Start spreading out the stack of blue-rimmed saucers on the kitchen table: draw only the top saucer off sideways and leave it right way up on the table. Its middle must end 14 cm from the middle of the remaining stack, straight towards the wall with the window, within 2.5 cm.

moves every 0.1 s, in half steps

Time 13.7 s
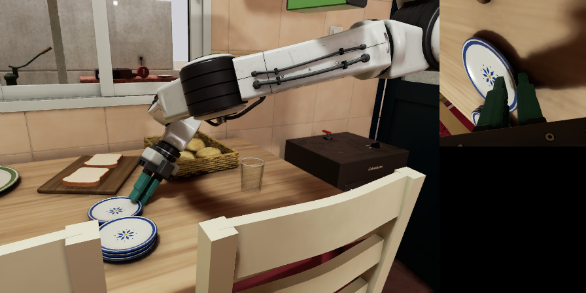C518 R449592419451576458560565547016e499514371

hold
R501498501
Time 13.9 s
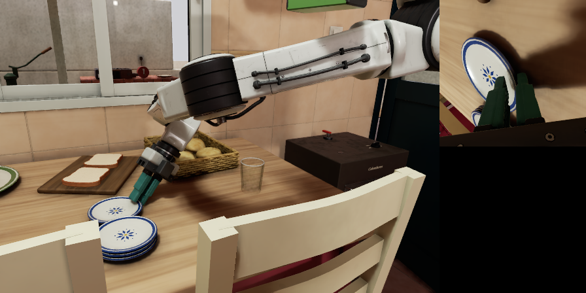C518 R449592419451576458560565547012e499514370

R503494503
R508484506501500499540
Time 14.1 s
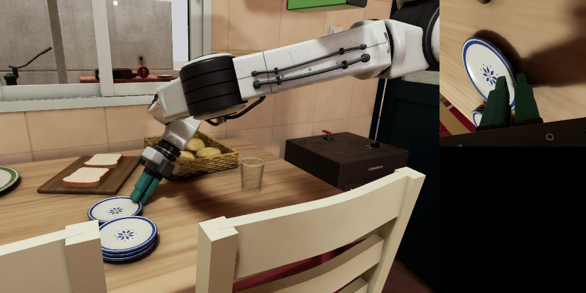C518 R450591419451577458560564547012e499513370

R513474510503500497540
R517460514504500496540
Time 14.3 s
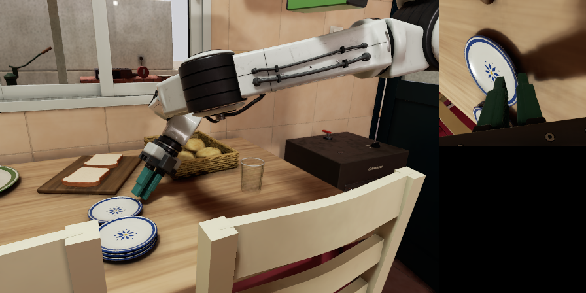C518 R451588420452578459561563548020e499512370

R520444517507500493540
R520434517510498490536
